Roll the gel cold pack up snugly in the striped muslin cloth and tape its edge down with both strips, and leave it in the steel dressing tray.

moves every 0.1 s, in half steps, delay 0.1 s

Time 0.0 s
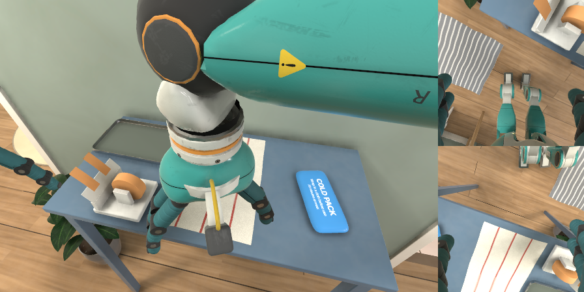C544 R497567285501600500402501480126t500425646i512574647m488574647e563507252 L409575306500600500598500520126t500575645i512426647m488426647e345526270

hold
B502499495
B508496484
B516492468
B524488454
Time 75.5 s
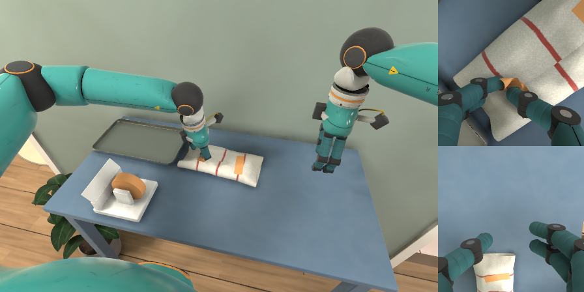C544 R556592340500600497475497403041t500470645i512529646m488529647e597534279 L485621373506597525552518416013t500503643i512484647m488463647e408553348

Li500494501
Li500494501
Li500494500
Li500495500
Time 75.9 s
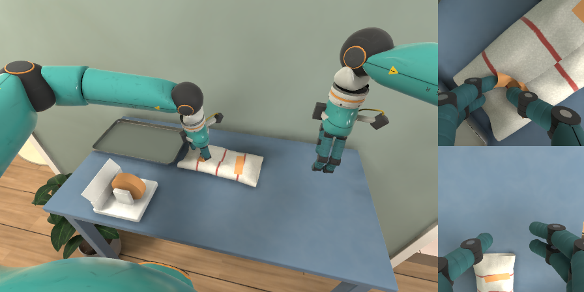C544 R556592340500600497475497403041t500470645i512529646m488529647e597534279 L485621373506597525552518416016t500503643i512477648m488463647e408553348

Li500495500
Li500494500
Li500494500
Li500494500
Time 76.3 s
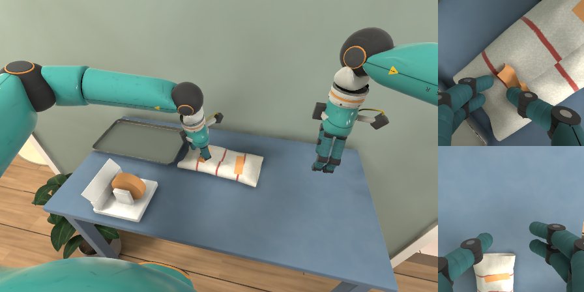C544 R556592340500600497475497403041t500470645i512529646m488529647e597534279 L485621374506597525552518416019t500503643i512471648m488463647e408553348

L500492500t500524503i500507499m500514500
L500476500t500528502
L500466500500504500500t500522501
L500466498497512503500t500506500
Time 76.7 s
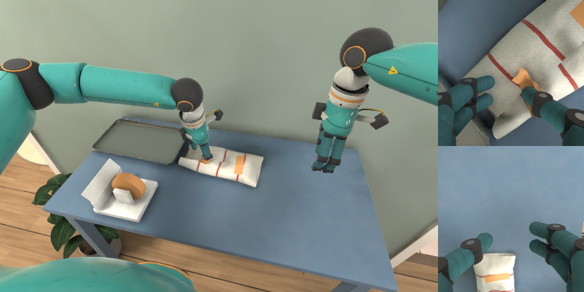C544 R556592340500600497475497403041t500470645i512529646m488529647e597534279 L485618373507597525551518416034t500525645i512475647m488474647e408552348

L498474499491524506500t500497500
L498484499484542510500
L499492496481554513500t500497500
L501496496481552513500
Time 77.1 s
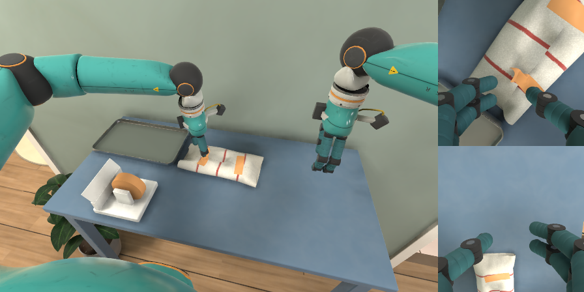C544 R556592340500600497475497403041t500470645i512529646m488529647e597534279 L484613373506599514528512405031t500525645i512477647m488476647e408549348

L501502496484542512500
L500510498489528507500
L500518498495514503500
L500524498
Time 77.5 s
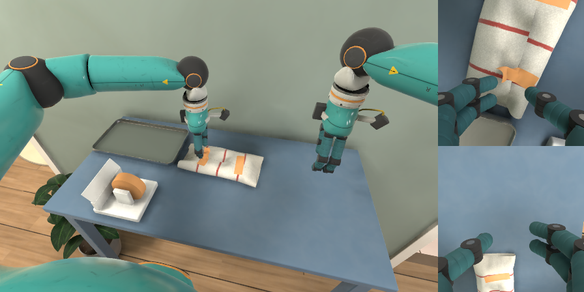C544 R556592340500600497475497403041t500470645i512529646m488529647e597534279 L484614372501600503501503400030t500524645i512477647m488476647e412551349

L500528500
L500530500
L500526500
L500514500
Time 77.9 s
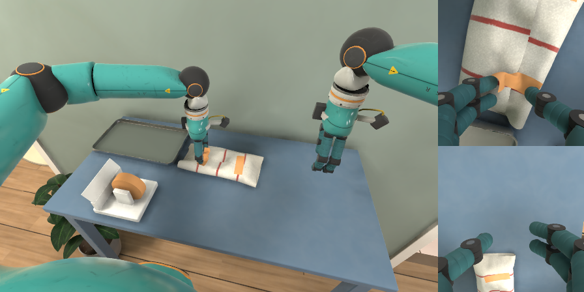C544 R556592340500600497475497403041t500470645i512529646m488529647e597534279 L484620371501600502500502400030t500524645i512477647m488476647e413554349

hold
L500500500
L500488500
L500468500
L498454500
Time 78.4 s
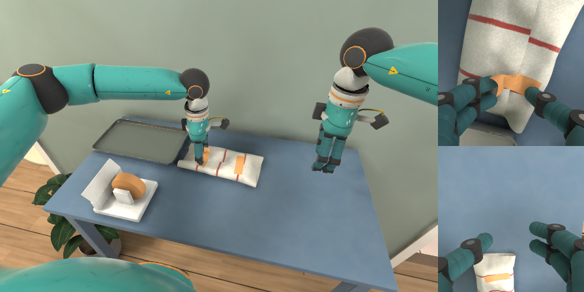C544 R556592340500600497475497403041t500470645i512529646m488529647e597534279 L484620371501600502500502400030t500524645i512477647m488477647e413554349

L500456500
L500468500
L500484502
L500496500
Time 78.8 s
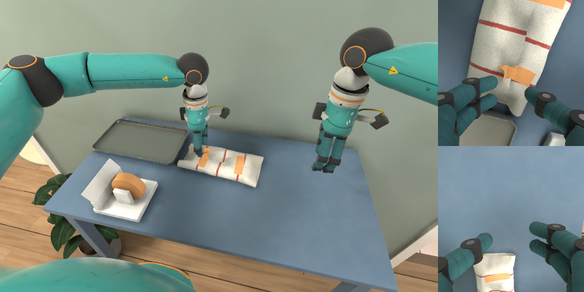C544 R556592340500600497475497403041t500470645i512529646m488529647e597534279 L484611371501600503500503400030t500524645i512477647m488477647e412550348

hold
hold
L497496497498510500500
L494494491496518501500
L490492486497526503500
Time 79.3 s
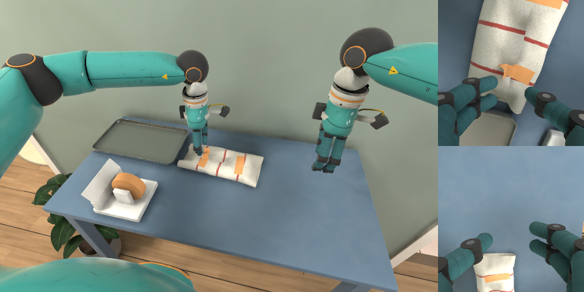C544 R556592340500600497475497403041t500470645i512529646m488529647e597534279 L484610371501600502497502400030t500524645i512477647m488477647e412549348

L491492480495530503500
L490496469491520504500
L489504462487506505500e496496499
L489520466487500505500
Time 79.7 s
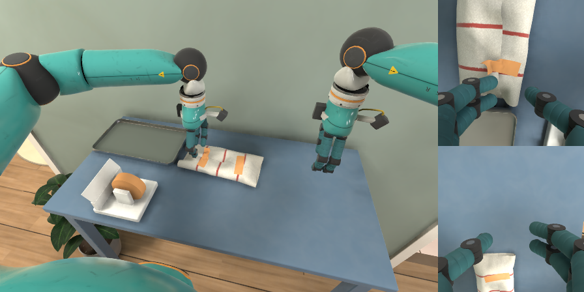C544 R556592340500600497475497403041t500470645i512529646m488529647e597534279 L482609366498600497479497402030t500524645i512477647m488477647e411549348

L494532477489500505500
L500538492491500504500
L506534509
L511524518
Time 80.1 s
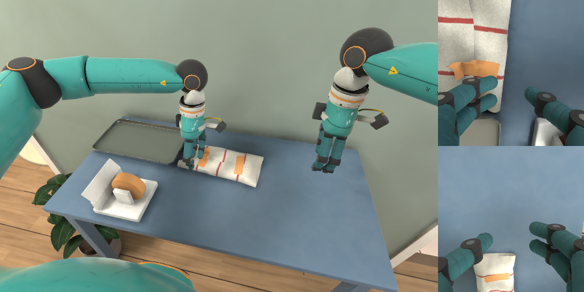C544 R556592340500600497475497403041t500470645i512529646m488529647e597534279 L481615361495599489479488403030t500524645i512477647m488477647e412552349

L512512522502500500500
L514508523506500499500
L512506524507500496500
L512504522509500496500
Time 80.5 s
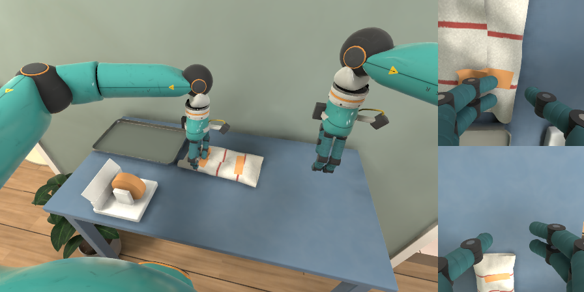C544 R556592340500600497475497403041t500470645i512529646m488529647e597534279 L483619365495599490479489403030t500524645i512477647m488477647e415554349

L511504518511500493500
L508506515511500493500
L505506513511500495500
L504508509509500496500
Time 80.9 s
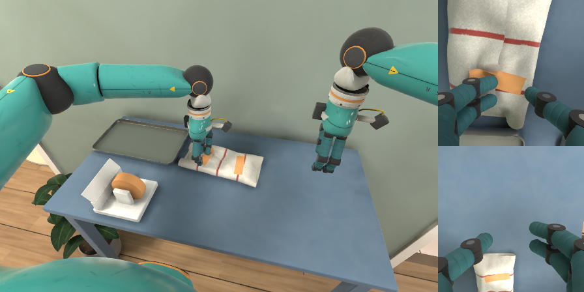C544 R556592340500600497475497403041t500470645i512529646m488529647e597534279 L485620370499600497479497402030t500524645i512477647m488477647e415554349

L503508505507500496500
L500506502
hold
L500500500i500498501
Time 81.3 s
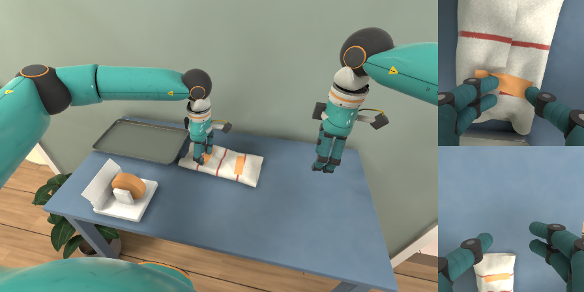C544 R556592340500600497475497403041t500470645i512529646m488529647e597534279 L486621371501600503479503402030t500524645i512478646m488477647e414555349

L500492500
L498474500
L498458500i500498500
L500454500
